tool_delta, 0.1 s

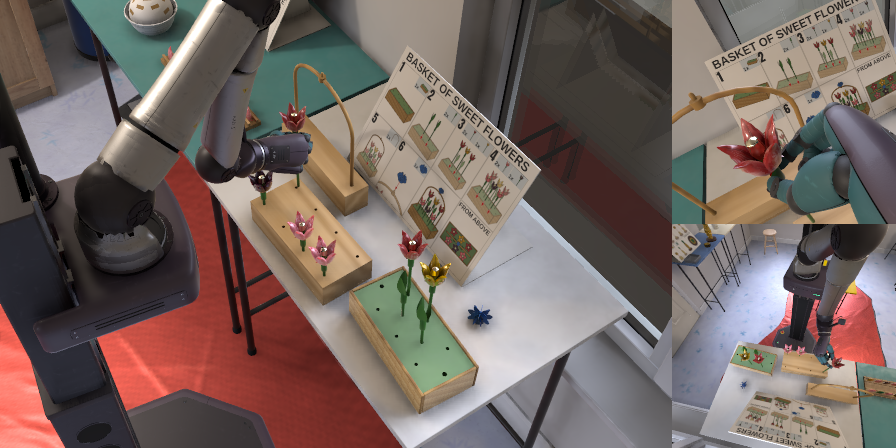R -83 1259 1230, 7 57 82, 100 0 -9, 1, tips 14 35 125, 16 58 126, 6 44 71, -10 41 63, -21 39 57. Base. Camera 2284, 0 78 62, 100 0 0

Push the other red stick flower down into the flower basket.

R514532464500500499499t500504499i500496499m500500500r500500500l500500500 B500500500
